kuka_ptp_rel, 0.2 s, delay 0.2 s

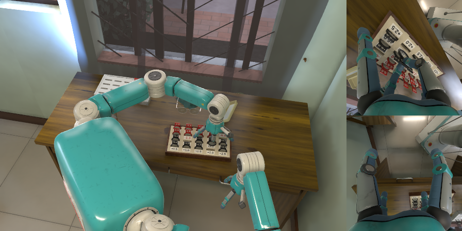R joints 75 71 -42 119 103 -108 -23, 397 -277 181, 0 0 -100, 0 100 0, 126, tips 0 -73 123, 72 0 123, 0 72 123, -72 0 123. L joints 96 25 -70 72 -88 93 -62, 515 23 108, 0 0 -100, -63 -78 0, 0, tips 0 6 123, 85 0 118, 0 -7 123, -80 0 120. Torso joints 304. Base. Camera -80 -592 1197, 35 56 -75, 85 -53 0

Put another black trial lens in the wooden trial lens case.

L: PTP_REL {A1 -0.05, A2 0.05, A3 -0.02, A4 0.10, A5 -0.02, A6 -0.04, A7 0.04}
